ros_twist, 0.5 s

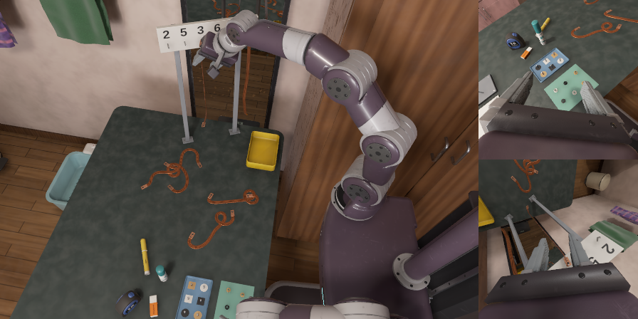R 516 -488 492, 48 -34 -81, 87 10 48, 41. L 351 95 132, 64 -43 -64, -73 -61 -32, 94. Camera 377 301 1181, 1 -56 -83, -100 -9 4

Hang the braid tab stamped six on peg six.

right_twist: {linear: {x: -0.011, y: 0.160, z: -0.175}, angular: {x: 0.54, y: 0.12, z: 0.05}}
right_gripper: {position: 0.046}
left_twist: {linear: {x: 0.000, y: 0.001, z: 0.000}, angular: {x: 0.00, y: 0.00, z: 0.00}}
left_gripper: {position: 0.094}
